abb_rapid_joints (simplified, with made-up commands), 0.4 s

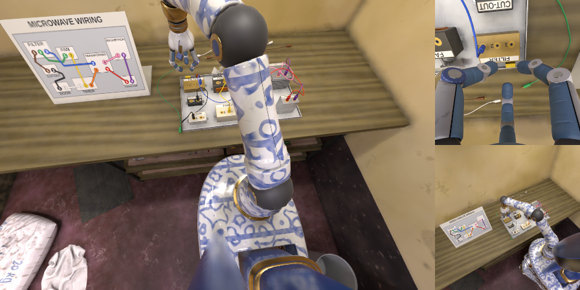R joints -18 36 5 69 -3 74 -33, 578 201 970, 3 1 -100, 56 83 2, 32, tips 0 -24 146, 21 12 146, -21 12 146. Torso joints 454. Base. Head -7 66. Camera -1 144 1455, 41 -5 -91, -12 -99 0
MoveAbsJ [-18.1,35.8,5.2,68.7,-3.2,73.9,-33.1], v10, fine, tool0;
g_MoveTo 32.0;
Set_thumb [0.0,-24.1,146.3];
Set_index [21.1,11.9,146.3];
Set_middle [-20.6,11.8,146.1];
Set_torso [454.3];
Set_base [0.0,0.0,0.0];
Set_head [-6.9,65.9];

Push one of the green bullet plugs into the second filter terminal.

MoveAbsJ [-20.1,31.1,5.8,75.1,-6.0,71.2,-35.2], v80, fine, tool0;
g_MoveTo 32.6;
Set_thumb [0.0,-23.9,146.0];
Set_index [21.4,12.0,146.4];
Set_middle [-20.9,11.9,146.2];
Set_base [-0.1,-0.1,0.0];
